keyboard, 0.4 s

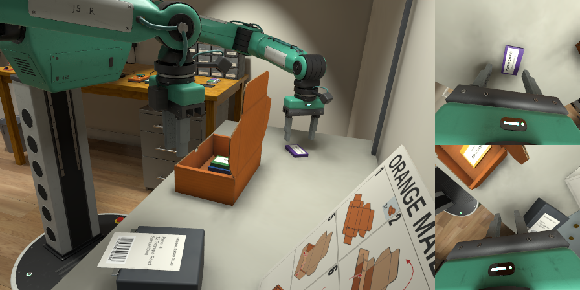R -69 240 556, -1 100 1, 62 2 -79, 30. L 262 364 939, -1 100 0, -98 -1 -21, 69. Base. Camera 1213, 1 39 92, 100 -3 0

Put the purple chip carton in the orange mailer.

L> a7 f30 s2
